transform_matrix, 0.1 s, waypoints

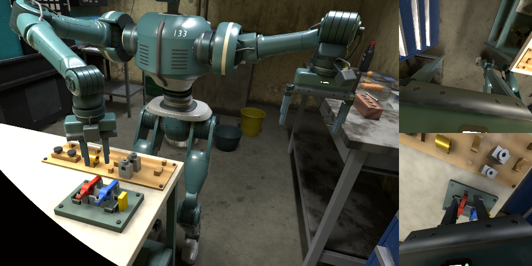R 485 -32 108, 0 0 -100, -56 83 0, 36. L 357 468 252, 0 0 -100, 0 -100 0, 110. Base. Camera 936 335 488, -86 -19 -47, -26 96 7
right matrix: -0.830 -0.558 0.002 0.485 -0.558 0.830 0.001 -0.032 -0.002 0.000 -1.000 0.108; gripper: 0.036
left matrix: 1.000 0.000 0.000 0.357 0.000 -1.000 -0.001 0.468 0.000 0.001 -1.000 0.252; gripper: 0.110
base: 0.000 0.000 0.000

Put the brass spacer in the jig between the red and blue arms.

right matrix: -0.667 -0.745 0.001 0.462 -0.745 0.667 0.002 -0.054 -0.002 0.000 -1.000 0.101
left matrix: 1.000 0.000 0.000 0.357 0.000 -1.000 0.000 0.468 0.000 0.000 -1.000 0.252
base: 0.000 0.000 0.001
